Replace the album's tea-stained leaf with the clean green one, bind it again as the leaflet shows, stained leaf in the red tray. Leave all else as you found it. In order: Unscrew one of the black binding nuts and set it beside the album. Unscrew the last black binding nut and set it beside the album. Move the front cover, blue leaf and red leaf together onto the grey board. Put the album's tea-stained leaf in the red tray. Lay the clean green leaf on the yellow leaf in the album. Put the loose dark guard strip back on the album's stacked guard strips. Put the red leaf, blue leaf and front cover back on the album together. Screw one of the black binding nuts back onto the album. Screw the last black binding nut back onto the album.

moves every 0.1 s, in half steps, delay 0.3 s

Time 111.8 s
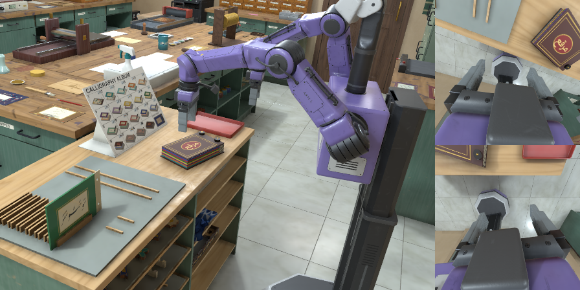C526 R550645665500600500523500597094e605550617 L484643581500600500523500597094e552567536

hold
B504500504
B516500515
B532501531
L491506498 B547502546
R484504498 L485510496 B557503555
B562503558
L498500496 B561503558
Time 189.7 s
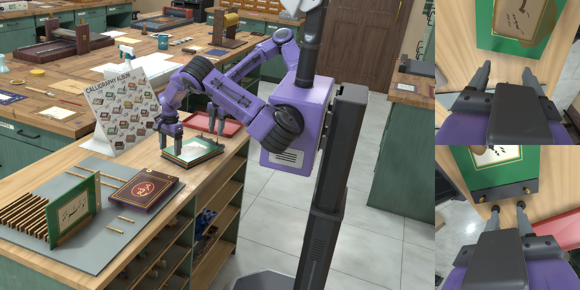C526 R512689671497600496423500564039e578587701 L468688617503600504577500437071e492587550

R498522496503500500500 L505522504
R496512495 L506510505
R493504492 L508504509
R490500490 L509500512
R491498488 L509500512
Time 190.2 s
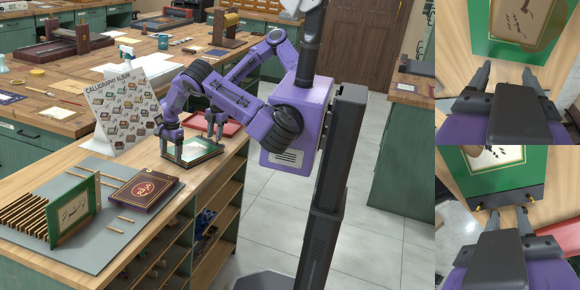C526 R511695669498600498423500564039e572588700 L468695618502600502577500436071e493591553

hold
R495498491
R493492492 L508492506501500498500
R493482492 L508484506
R493468492e518494503 L509470507
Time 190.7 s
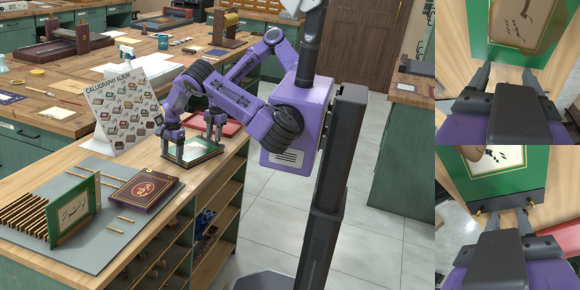C526 R511696668499600500423500564039e569588698 L469696619501600501577500436071e493591555

R496458492e525490504 L509462507
R496454492e525490504 L509454507
R493452489 L508454506
R485456481 L500456497
R475460470 L488464486
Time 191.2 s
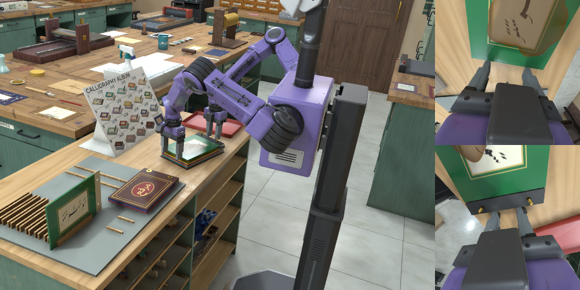C526 R510691668499600500423500564039e572586698 L469691619500600500577500436071e495588554

R463478453 L476480469
R453500443 L468502460
R460532451 L473534466
R472554468e447526487 L486558482e477536490
R485558483e464532497 L500562497
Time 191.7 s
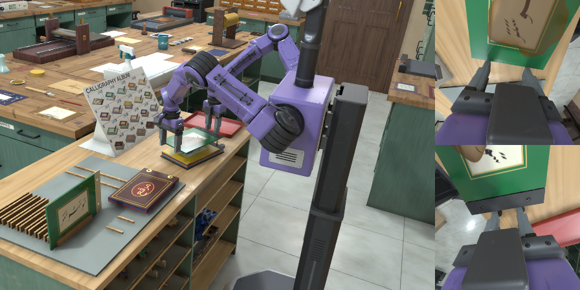C526 R507684664499600500423500564039e568582695 L466683614500600500577500436071e494584548

R493548492 L508550506
R495530494 L508530509
R496516492 L508516506
R498504496 L503506502
R500500500 L501502498
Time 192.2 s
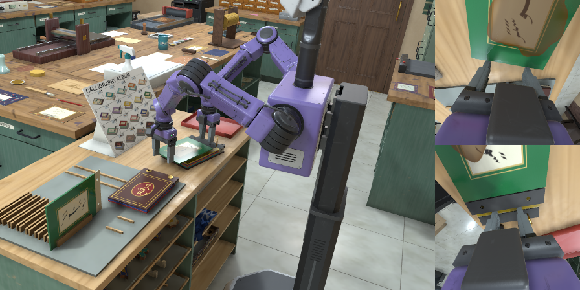C526 R503694660500600500423500564039e560586693 L462693610501600500577500436071e491590548

R504498505 L498502496
R508498509 L496500492502498497500
R508488506 L495498491502492491500
R505478504 L499496492502482481500
R502468501 L502492494502468468500
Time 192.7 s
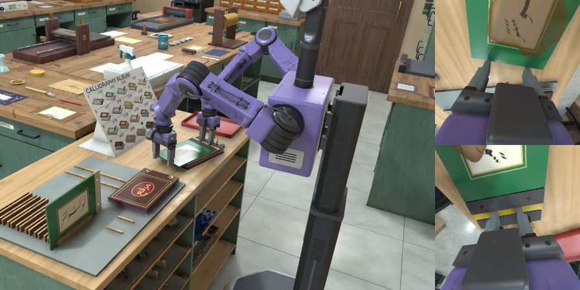C526 R503696660499600499423500564039e560587693 L462696610501600501577500436071e490591548

R504464505 L504490495502458458500
R508460509497500500500 L505490496504452452500
R513456515e547492518 L507490498504450450500
R518458522 L507490501504450450500
R526466528499500502500 L508490503504450450500
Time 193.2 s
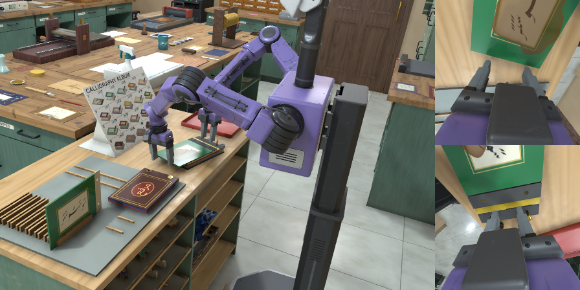C526 R504690661498600499423499564039e565584695 L462694608520598505587485452071e486597543

R531478534 L508490506505450451500
R533488538 L508492506505450451497
R530494536 L509492507504450450500
R525498530498500499500 L510494510504452450500
R520498523 L509496515504452450500
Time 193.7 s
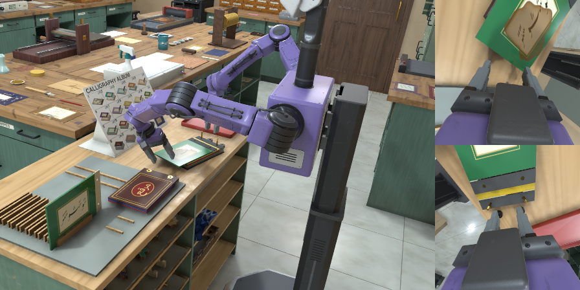C526 R509683666497600497423499564039e575584699 L463692608548586520588455482071e483606539

R515498517 L509496517505450451500
R510500510500500500500 L511498519504450450500
L513500520504450450497
L511502521505452451500
L508504519504454455500
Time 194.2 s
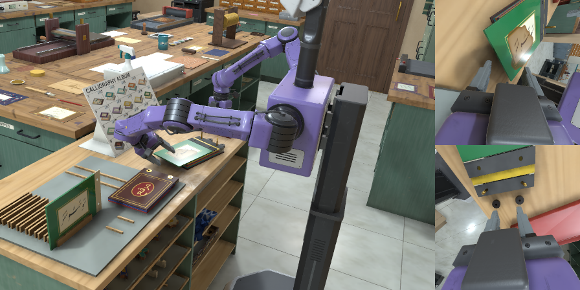C526 R514682672497600496423500564039e584586702 L465691611564563544566425510068e481616534

L505502516503464464500
L504500511501474476500
L502500507503486487500
hold
hold
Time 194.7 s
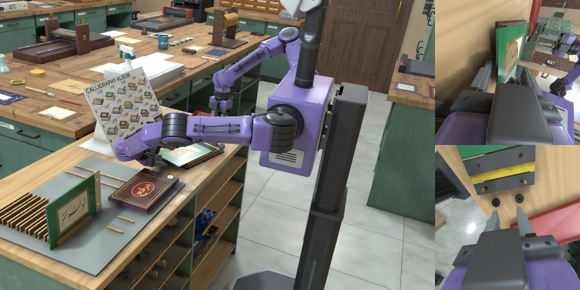C526 R514682673497600496423500564039e585586702 L467691615562538568529408525065e480624527

L498500499500500500500
hold
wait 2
L506500505
L511498511
L516498515
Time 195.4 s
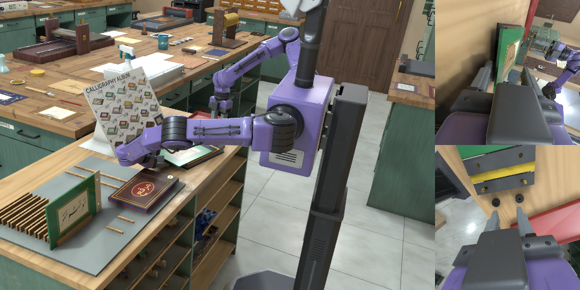C526 R515682673497600496423500564039e585586702 L467691616560534572522406526065e480625525

L516498515
L511500511
L505498506
L500484500
L498470499500500500493
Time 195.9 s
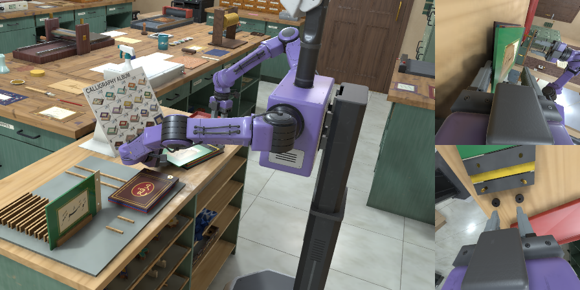C526 R515682673497600496423500564039e585586702 L470691619560534572522406526065e480624526

L498460499
L501460498500500500486
L502460501
L503462502500500500482
L504462505
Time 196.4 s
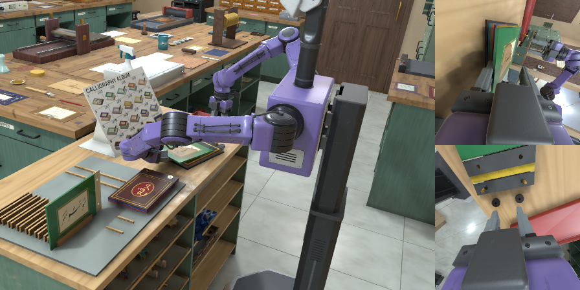C526 R515682673497600496423500564039e585586702 L470687619560534572522406526045e480621525

L505464504500500500483
L506470505498500503500
L505480504494500505500
L503490502
hold
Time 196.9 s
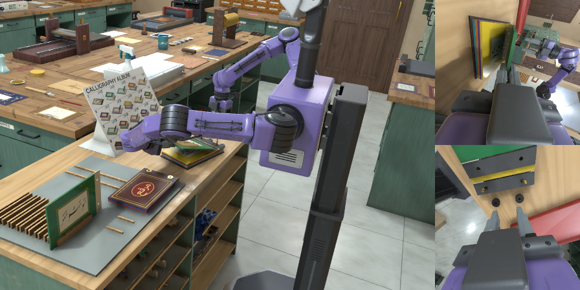C526 R515682673497600496423500564039e585586702 L471678620560534572522406526008e480615523

hold
L500500500500500500492
hold
hold
L500500500
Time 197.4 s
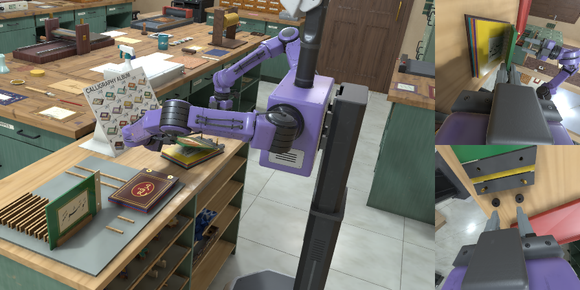C526 R515682673497600496423500564039e585586702 L471676620559538571524407529008e480612522

L500498500
L504486505494500505500
L508472509486500512500
L512458514479500517500
L515450517477502520500
L517450518476502522500
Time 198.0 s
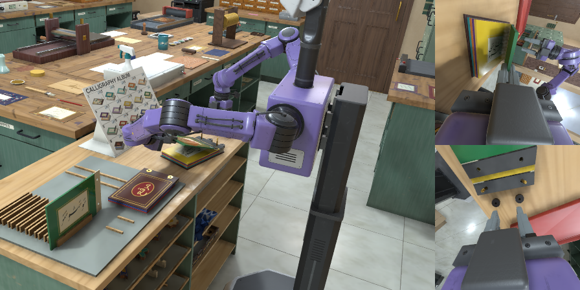C526 R514682673497600496423500564039e585586702 L471675621559539571525408530005e480611522

L517452518476502522500
L515458517477500520500
L512464514479502517500
L503478502
L492490491
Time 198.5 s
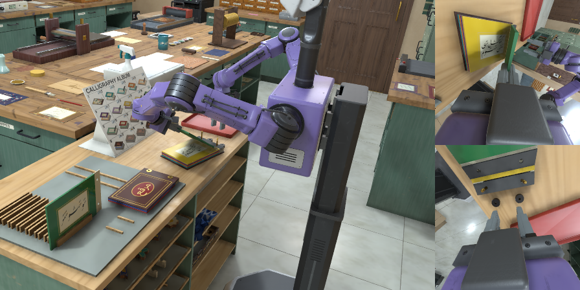C526 R515682673497600496423500564039e585586702 L475665624551560562538420546005e483594526

L482498478499500502500
L475500470
L475500470
L480500474
L488500486
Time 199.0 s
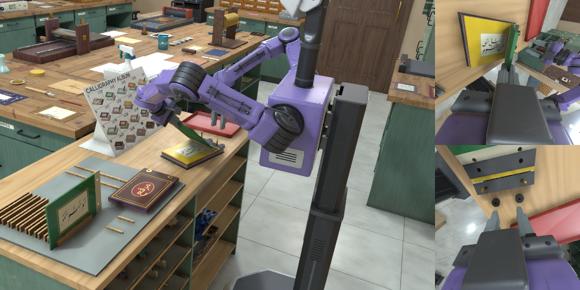C526 R514682673497600496423500564039e585586702 L473661623548567557543426551005e487587528

hold
hold
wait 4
R493482492e500496497 L495504494503494487500
R487464485e495484491 L490506490504486472500
R475442473e488472483 L483510482508478453500
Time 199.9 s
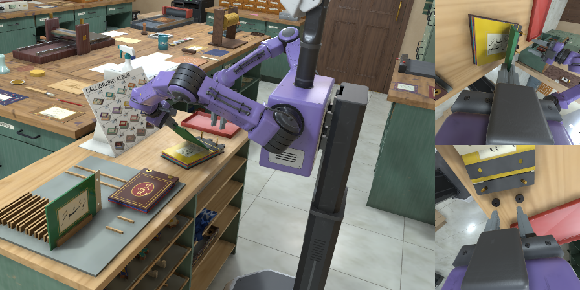C526 R515682673497600496423500564039e585586702 L471661620548567557543426551005e486587526

R469428466503500500500e480462477 L479510481510474442500
R465416460e478456470 L483514482503474437500
R463408456502500497500e476452466 L490510490495476435500
R463406456e474452462 L498506496483480437500
R461406455e472454461 L500504500477482434500
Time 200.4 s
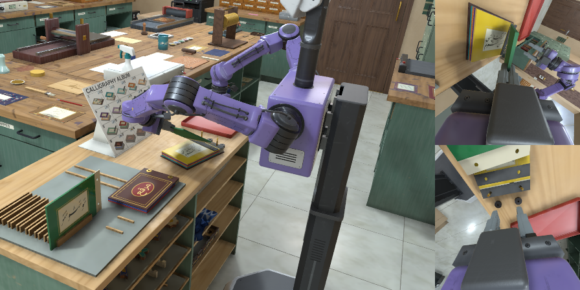C526 R510672668496600497423499564039e583582700 L468663617556549566514415551005e483595522

R460408454501500498500e472456458 L502502501473484434500
R457410451e469458456 L502502501472486435500
R452420445501500498500e458462450 L502502501472486435500
R445434437501500498500e447468444 L500502503472486435500
R440456431e435476440 L500502503470484434500
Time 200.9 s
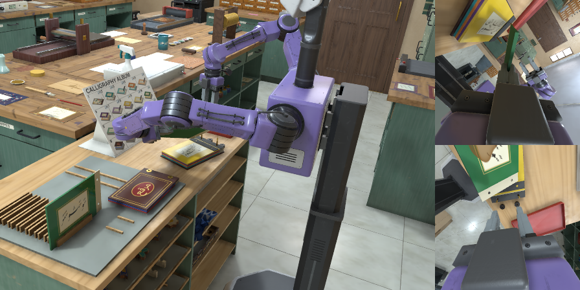C526 R501649657498600498423500564039e576570689 L467664616566527570461432563005e480608524

R438472427501500498497e431484439 L500502503472484435500
R439488428501500498500e430492443 L499502502473484436500
R445498434 L500502503475486440500
R456506449 L500502503480490451500
R468508463 L500500503486494466500
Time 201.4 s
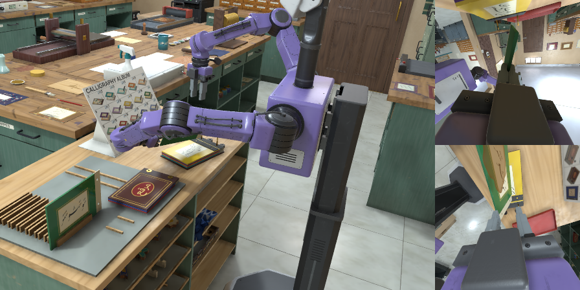C526 R488639642500600500423500564036e563564676 L467665617567509574430475566005e480615525

R483506479 L500502503493496482500
hold
hold
hold
L501498498
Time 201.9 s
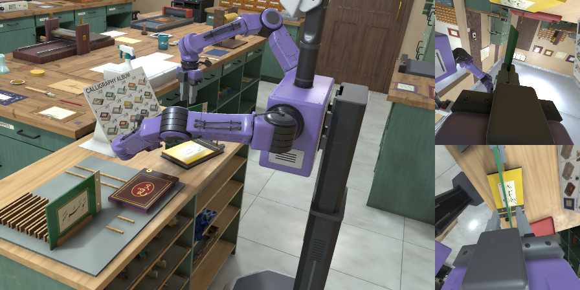C526 R481640634500600500423500564036e555565670 L467665617564500577423500564005e480618524

hold
hold
hold
R502516501501500498500
R500536503
